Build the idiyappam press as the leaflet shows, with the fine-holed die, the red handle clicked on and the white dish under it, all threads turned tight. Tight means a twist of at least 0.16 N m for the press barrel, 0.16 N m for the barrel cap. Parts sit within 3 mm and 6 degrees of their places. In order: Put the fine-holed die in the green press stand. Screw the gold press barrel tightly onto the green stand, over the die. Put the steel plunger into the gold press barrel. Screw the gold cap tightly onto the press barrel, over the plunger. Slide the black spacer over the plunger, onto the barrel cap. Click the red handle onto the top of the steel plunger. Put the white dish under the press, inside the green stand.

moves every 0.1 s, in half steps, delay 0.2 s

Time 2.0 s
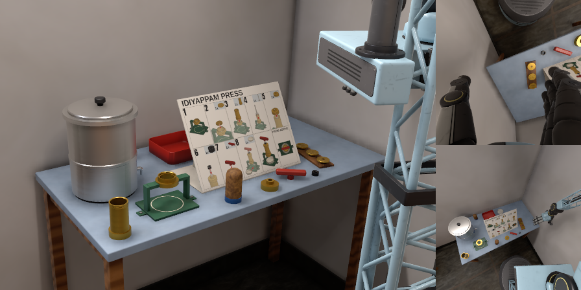C523 R633621669500600500402500481152t500408676i530590678m500590678r470590678e636445623

hold
Ri500503499r500503499
Ri500513494r500513494
Ri500520490r500520490
Ri500527483r500527483
Ri500521485r500521485
Ri500513489r500513489
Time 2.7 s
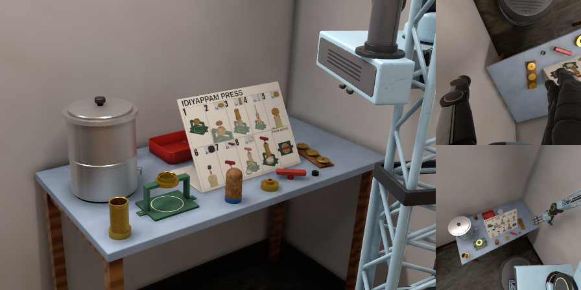C523 R633621669500600500402500481152t500408676i530606671m500590678r470606671e636445623

Ri500507494r500507494
hold
hold
hold
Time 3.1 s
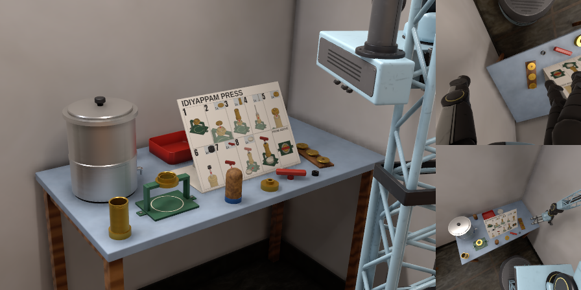C523 R633621669500600500402500481152t500407676i530623658m500590678r470623658e636445623

R500498500
Re500502494
Re500504489
Re501506487
Re502506484
Re501508482
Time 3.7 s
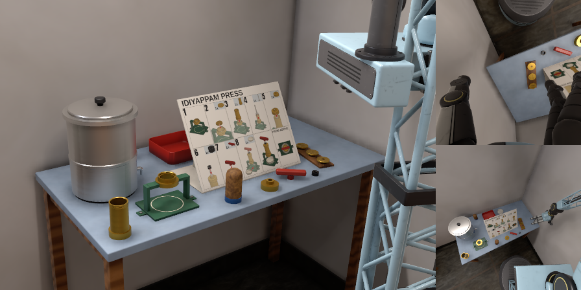C523 R633621669500600500402500481152t500407676i530625657m500590678r470625657e636446621

Re500510478
Re501510476
Re500512474
Re500514474
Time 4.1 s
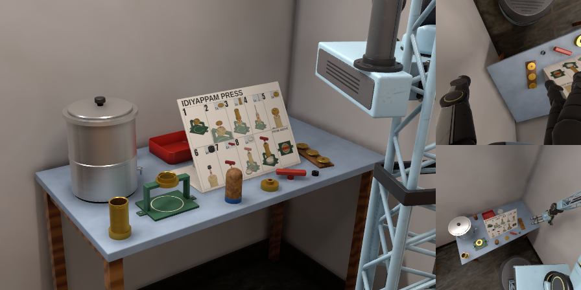C523 R633621669500600500402500481152t500407676i530625657m500590678r470625657e637447618

Re501516471
Re500516470
Re500518470
Re500518470
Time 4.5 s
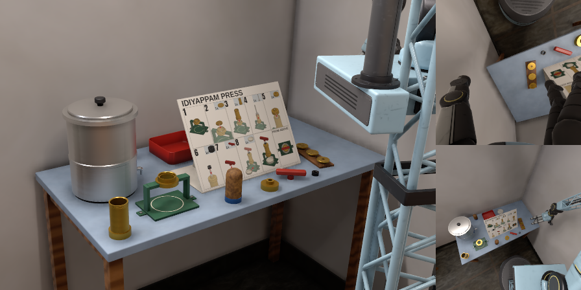C523 R634621669500600500402500481152t500407676i530625657m500590678r470625657e637450612

Re498518470
Re498520470
Re498520470
Re497522471
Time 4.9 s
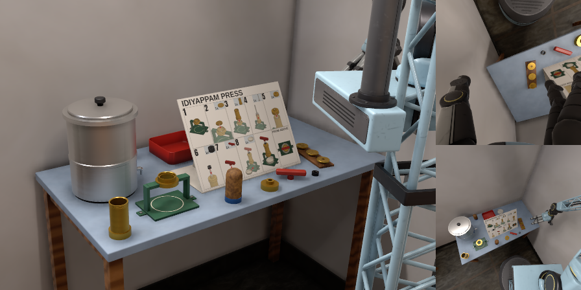C523 R634621669500600500402500481152t500407676i530625657m500590678r470625657e637454605

Re497522471
Re497522471
R500500500e497524473
Re497524473
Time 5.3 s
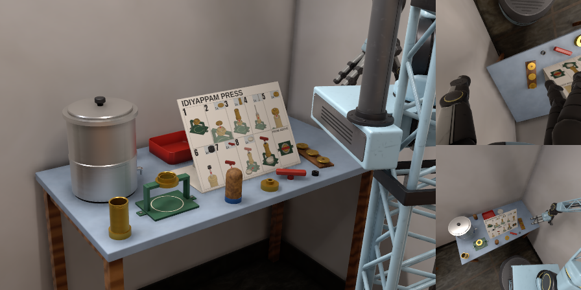C523 R634621669500600500402500481152t500407676i530625657m500590678r470625657e636459599

Re497524473
R500500500e496524476
Re496522480
Re498518484
